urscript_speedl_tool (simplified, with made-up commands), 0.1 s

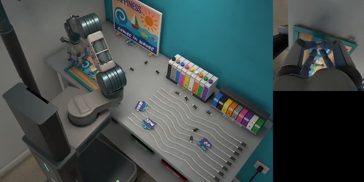R -342 1225 1233, 0 100 1, 94 0 33, 21, tips 0 -20 157, 20 0 157, 0 20 157, -19 0 157. Base. Camera 1270, 0 77 63, 100 -1 0

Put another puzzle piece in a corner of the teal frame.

speedl(in_tool([-0.116, 0.077, -0.057, 0.00, 0.01, 0.07]), a=5)
rq_move(222)
set_thumb([0.000, 0.000, 0.000])
set_index([0.000, 0.000, 0.000])
set_middle([0.000, 0.000, 0.000])
set_ring([0.000, 0.000, 0.000])
set_base([0.000, 0.000, 0.00])
